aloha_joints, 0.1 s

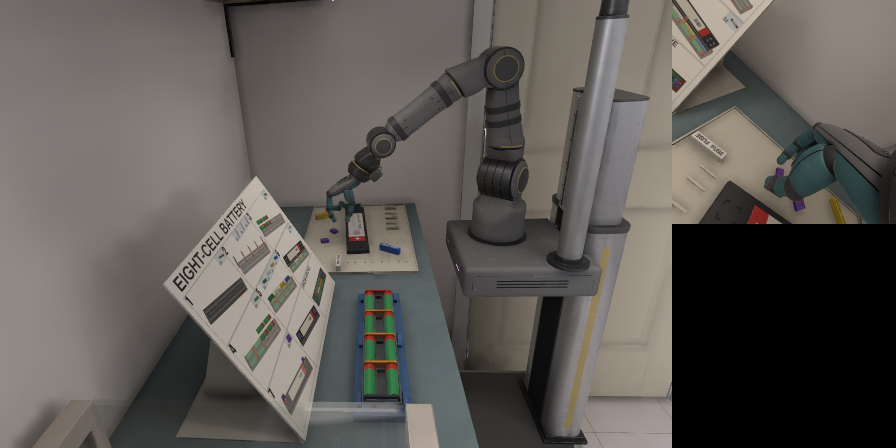R joints -51 -1 -44 126 -6 17 15, 468 56 954, 0 7 -100, 100 -3 0, 10, tips 13 23 105, 13 55 105, 5 36 62. Torso joints 512. Base. Camera 373 1068 1389, 10 -91 -41, -100 -8 -6
[-0.884, -0.011, -0.774, 2.203, -0.113, 0.303, 0.264, 0.13, 0.013, 0.023, 0.105, 0.013, 0.055, 0.105, 0.005, 0.036, 0.062, 0.512, 0.000, 0.000, 0.000]

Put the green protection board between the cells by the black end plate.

[-0.819, 0.005, -0.810, 2.198, -0.275, 0.303, 0.530, 0.13, 0.012, 0.023, 0.105, 0.012, 0.055, 0.106, 0.005, 0.036, 0.062, 0.512, 0.000, 0.000, 0.000]
